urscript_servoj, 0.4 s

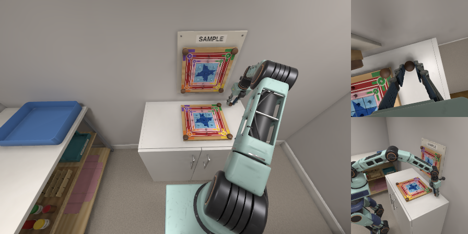R joints 30 64 6 59 0 46 -28, 670 -293 849, 21 0 -98, 1 -100 0, 33. Torso joints 378. Base. Camera -3 133 1509, 63 -1 -77, -2 -100 0
servoj([0.5229, 1.1106, 0.1104, 1.0336, 0.0028, 0.8112, -0.4902])
rq_move(195)
set_torso([0.378])
set_base([0.000, 0.000, 0.0000])

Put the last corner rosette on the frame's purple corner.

servoj([0.4218, 0.9523, 0.0958, 1.2562, 0.0037, 0.7409, -0.3821])
rq_move(254)
